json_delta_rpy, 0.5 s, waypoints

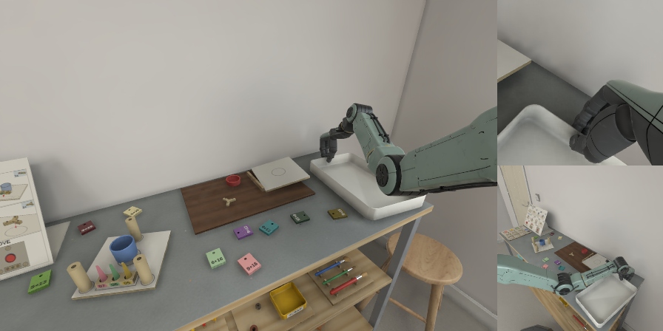R 761 -325 43, 0 0 -100, 99 -15 0, 0, tips 20 44 148, 27 63 149, 5 63 149, -16 63 145. Base. Camera 77 376 500, 81 -36 -46, -43 -90 -5

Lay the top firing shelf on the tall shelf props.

{"arm": {"position": {"x": -6.5, "y": -32.3, "z": 0.0}, "rotation": {"roll": -0.3, "pitch": -0.1, "yaw": -7.3}, "thumb": {"thumb_x": 0.6, "thumb_y": 7.1, "thumb_z": -2.2}, "index": {"index_x": -0.2, "index_y": -3.5, "index_z": -1.3}, "middle": {"middle_x": 0.1, "middle_y": -2.2, "middle_z": -1.0}, "ring": {"ring_x": 0.2, "ring_y": -1.3, "ring_z": -0.5}}}
